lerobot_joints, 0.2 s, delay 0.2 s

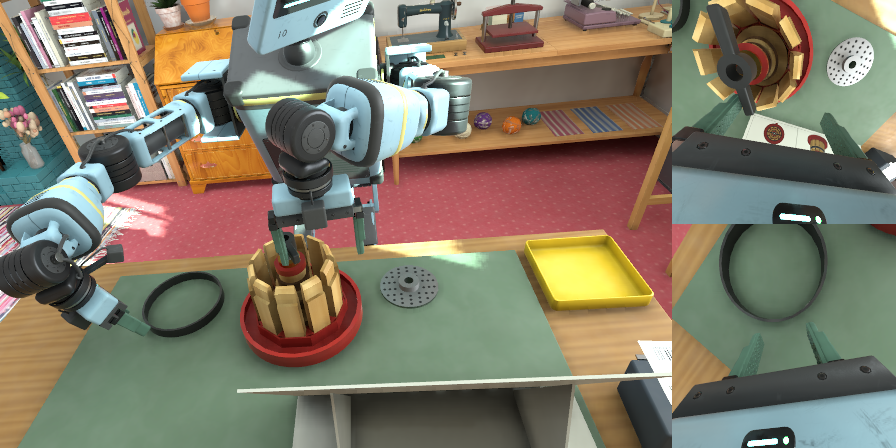R joints 121 27 -94 39 -71 104 -133, 624 -305 70, -30 19 -93, 55 83 0, 60. L joints 132 9 -85 58 -83 103 -121, 607 68 203, 0 0 -100, -15 99 0, 110. Torso joints 378. Base. Camera 1116 170 644, -79 -11 -60, -6 99 -12
{"right_j1.pos": 121.0, "right_j2.pos": 27.1, "right_j3.pos": -94.1, "right_j4.pos": 38.5, "right_j5.pos": -71.5, "right_j6.pos": 104.1, "right_j7.pos": -133.4, "right_grip.pos": 55, "left_j1.pos": 132.3, "left_j2.pos": 9.4, "left_j3.pos": -84.6, "left_j4.pos": 58.0, "left_j5.pos": -82.8, "left_j6.pos": 103.3, "left_j7.pos": -121.1, "left_grip.pos": 100, "t1.pos": 377.8, "forward.pos": 0.0, "left.pos": 0.0, "turn_left.pos": 0.0}

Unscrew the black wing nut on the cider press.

{"right_j1.pos": 120.9, "right_j2.pos": 27.1, "right_j3.pos": -94.1, "right_j4.pos": 38.5, "right_j5.pos": -71.5, "right_j6.pos": 104.1, "right_j7.pos": -133.5, "right_grip.pos": 55, "left_j1.pos": 132.4, "left_j2.pos": 5.8, "left_j3.pos": -84.6, "left_j4.pos": 54.7, "left_j5.pos": -82.9, "left_j6.pos": 103.2, "left_j7.pos": -121.6, "left_grip.pos": 100, "t1.pos": 377.8, "forward.pos": -0.1, "left.pos": -0.2, "turn_left.pos": 0.0}
